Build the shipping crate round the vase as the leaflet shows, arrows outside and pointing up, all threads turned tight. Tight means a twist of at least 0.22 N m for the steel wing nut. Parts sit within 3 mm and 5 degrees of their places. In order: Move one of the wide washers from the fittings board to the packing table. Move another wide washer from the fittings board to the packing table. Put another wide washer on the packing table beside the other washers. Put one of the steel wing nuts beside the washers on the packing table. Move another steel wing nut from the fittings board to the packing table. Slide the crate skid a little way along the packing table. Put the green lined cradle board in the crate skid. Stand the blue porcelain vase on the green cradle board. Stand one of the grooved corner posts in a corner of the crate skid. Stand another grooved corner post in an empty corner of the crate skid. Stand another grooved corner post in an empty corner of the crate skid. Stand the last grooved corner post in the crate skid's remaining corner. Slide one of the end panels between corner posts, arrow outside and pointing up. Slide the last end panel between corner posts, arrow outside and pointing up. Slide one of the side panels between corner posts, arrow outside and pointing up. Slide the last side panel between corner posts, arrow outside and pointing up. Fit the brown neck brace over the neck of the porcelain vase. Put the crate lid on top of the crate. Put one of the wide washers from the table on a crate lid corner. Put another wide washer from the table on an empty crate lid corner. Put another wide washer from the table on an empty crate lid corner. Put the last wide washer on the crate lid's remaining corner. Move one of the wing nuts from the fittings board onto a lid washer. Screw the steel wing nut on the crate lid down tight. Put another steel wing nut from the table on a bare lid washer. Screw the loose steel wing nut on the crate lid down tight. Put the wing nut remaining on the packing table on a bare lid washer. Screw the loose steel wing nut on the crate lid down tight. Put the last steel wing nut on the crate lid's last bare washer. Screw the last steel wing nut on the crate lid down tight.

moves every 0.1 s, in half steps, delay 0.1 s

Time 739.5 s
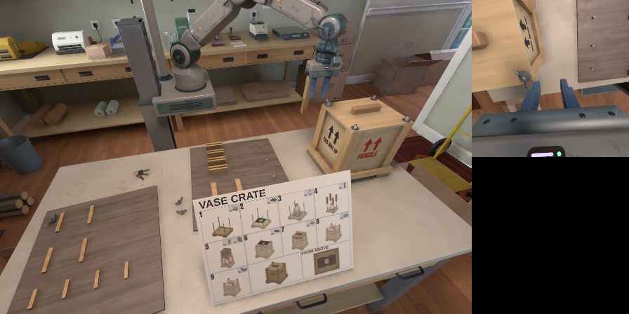C540 R573599449500600500401500485034e507517501

R412538449501470502500
R412542446500468500500
R412544446498468501500
R412542446499468503500
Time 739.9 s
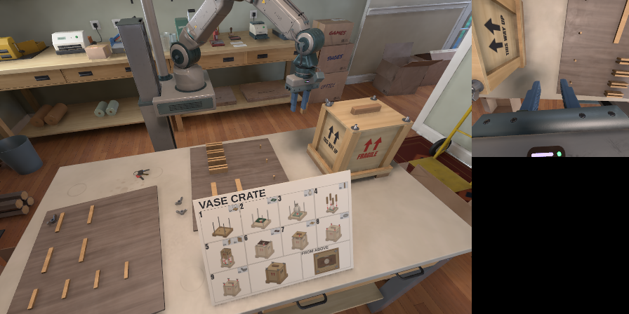C540 R552608437500600500408500461034e497510495

R416542444501468502500
R416544444500468500500
R413544444500468500500
R411542445500468500500
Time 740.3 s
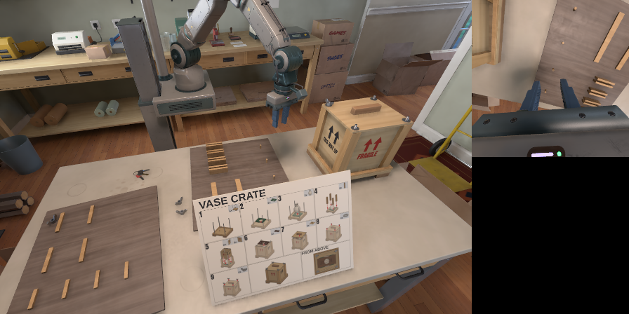C540 R536616427500600500418500443034e492510488

R410544443500468500500
R411544445501468502500
R413544444499466503500
R413544444498466501500
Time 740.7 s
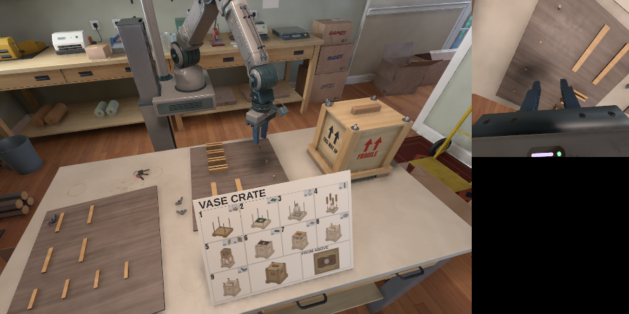C540 R515627414500600500436500423034e482513475

R411544445500468500500
R414542445500468500500
R416542444500468500500
R414542445500468500500
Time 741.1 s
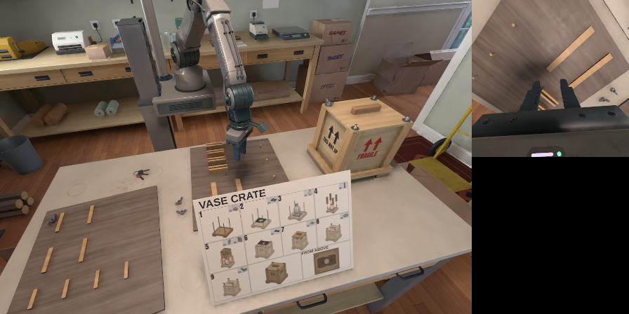C540 R497636403500600500456500410034e473518464

R411544445500468500500
R411544445500468500500
R413544444501468502500
R413542444499468503500
